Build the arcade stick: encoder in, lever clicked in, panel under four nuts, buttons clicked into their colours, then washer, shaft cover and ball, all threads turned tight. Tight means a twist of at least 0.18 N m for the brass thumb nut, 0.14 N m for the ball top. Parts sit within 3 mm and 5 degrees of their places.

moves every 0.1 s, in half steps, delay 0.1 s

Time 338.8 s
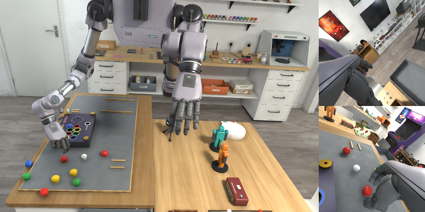C529 R394694470500600500573500432040t515519625i523575625m505575625r489540566l473538559e404622555 L518591393500600500521500598096t515512623i526395624m505394625r484394622l460398603e522601471

R502512475
hold
hold
R497500501
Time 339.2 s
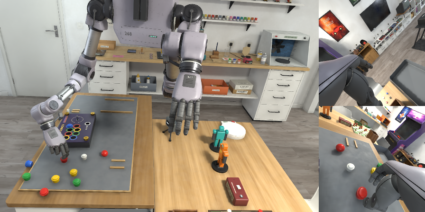C529 R394695467500600500573500432040t515519625i523575625m505575625r489540566l473538559e405622551 L518591394500600500521500598096t515512623i526395624m505394625r484394622l460398603e522601471

hold
hold
R503510503
R506522506
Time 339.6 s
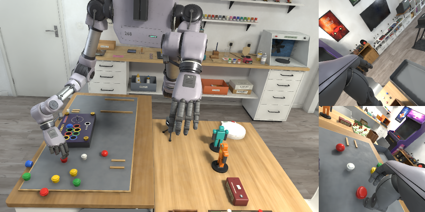C529 R394695467500600500573500432040t515519625i523575625m505575625r489540566l473538559e405622551 L518591393500600500521500598096t515512623i526395624m505394625r484394622l460398603e522601471

R506534508
R504538506
R503534503
R502524501
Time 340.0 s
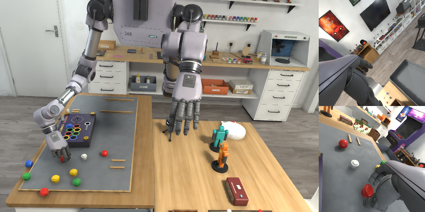C529 R395703468500600500573500432040t515519625i523575625m505575625r489540566l473538559e406623550 L518591393500600500521500598096t515512623i526395624m505394625r484394622l460398603e522601471

R500512500
hold
R500500500
hold
Rt500503499i500499500m500498500
Rt500507499i500496500m500495500
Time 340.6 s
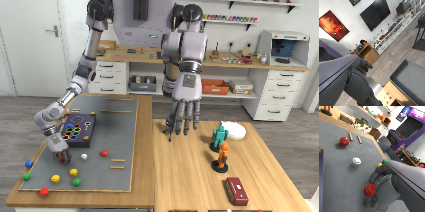C529 R395705468500600500573500432039t515520625i523575625m505575625r489540566l473538559e407623548 L518592394500600500521500598096t515512623i526395624m505394625r484394622l460398603e522601471

Rt500506500m500495500
Ri500496500m500495500
Rt500503500i500496500m500495500
Rt500504500i500496500m500495500
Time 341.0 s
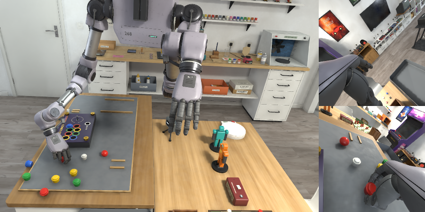C529 R395705468500600500573500432028t515526625i523570625m505569625r489540566l473538559e407623548 L518592394500600500521500598096t515512623i526395624m505394625r484394622l460398603e522601471

Rt501500500i500496500m500495500
Rt500501499i500501500m500499499
Rt500507498i500499499m500498498r500500499
Rt501513497i500496499m500496498r500500497l500500497
